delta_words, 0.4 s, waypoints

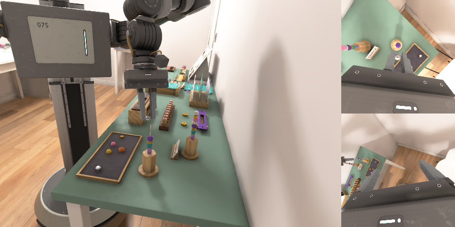R -611 67 420, 52 72 -46, -82 27 -50, 110. L -41 233 480, 12 94 -32, -94 0 -34, 17. Base. Camera 407, 4 42 91, 100 -9 0

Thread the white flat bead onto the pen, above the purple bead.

R right 0 L right 6 up 10 near 8 cw 2 close 16 B500500500
